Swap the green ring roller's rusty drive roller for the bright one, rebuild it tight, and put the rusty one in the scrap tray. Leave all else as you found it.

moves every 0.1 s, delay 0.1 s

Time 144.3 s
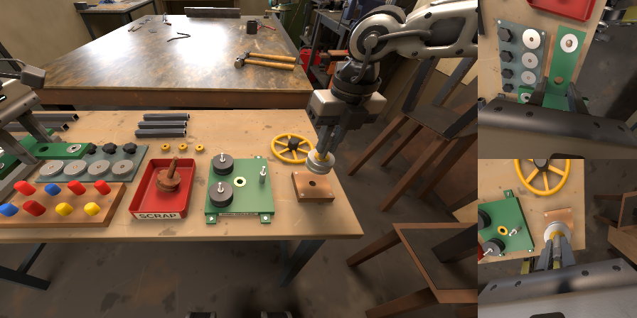C546 R545570328500600499599500513015e600502286 L402568317500600500502500400037e373524252 E500546

R450489501501487500500e464490521
R443495501500488500500e457494524
R440498502500488500500e452497523
R441500501500488501500e451500520
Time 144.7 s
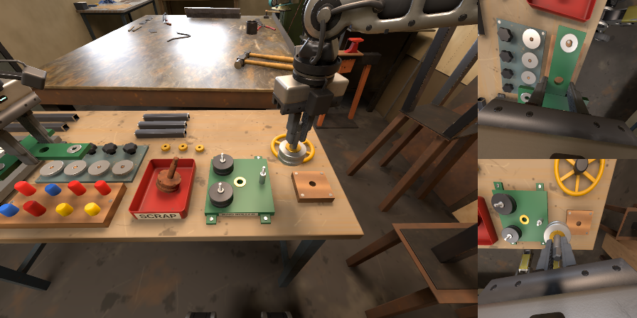C546 R523567329500600499595500531015e582500296 L402568317500600500502500400037e373525252 E500546

R449506501501487501500e458505517
R460515501501488500500e465510514
R475527501500491500500e476515512
R487534500500494500500e486517509
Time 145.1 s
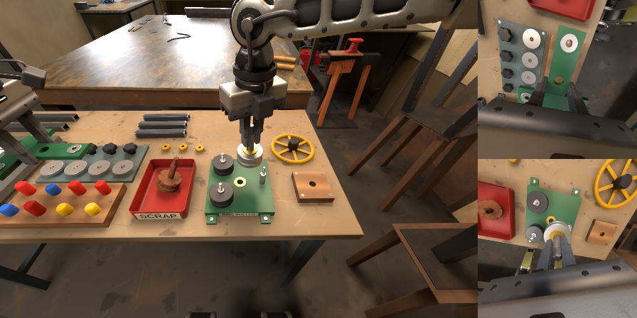C546 R502573329500600500588500548015e566504302 L402568317500600500502500400037e374524252 E500546

R496531500e494515507
R500524500500499500500e497512505
R501514500e499508503
R501508500e500504501
